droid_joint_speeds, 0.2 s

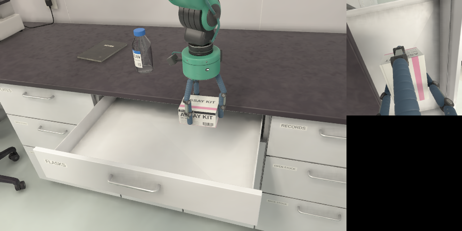R joints -20 32 25 89 0 34 33, 712 243 846, 0 0 -100, -23 -97 0, 93. Torso joints 146. Camera 353 -366 1358, 32 74 -59, 89 -45 -8

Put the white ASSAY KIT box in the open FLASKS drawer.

[-0.07, 0.06, 0.20, 0.14, -0.07, -0.39, 0.21, 0.31, 0.000]
